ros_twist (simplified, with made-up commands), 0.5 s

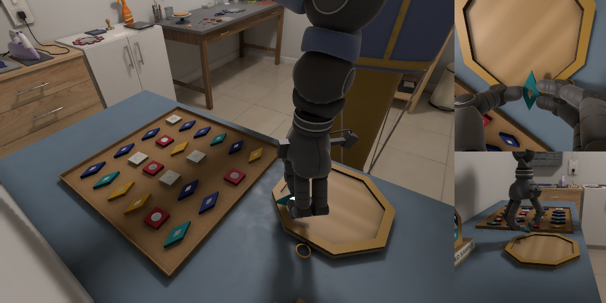R 760 -66 57, 0 -1 -100, 85 52 0, 20, tips 0 -23 159, 15 18 159, -15 21 160. Camera 1103 -26 461, -67 -38 -64, -46 89 -5

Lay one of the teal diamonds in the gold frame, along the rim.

twist: {linear: {x: 0.037, y: 0.142, z: -0.018}, angular: {x: 0.00, y: -0.01, z: -0.52}}
gripper: {position: 0.006}
thumb: {thumb_x: 0.000, thumb_y: 0.000, thumb_z: 0.000}
index: {index_x: 0.000, index_y: 0.000, index_z: 0.000}
middle: {middle_x: 0.000, middle_y: 0.000, middle_z: 0.000}
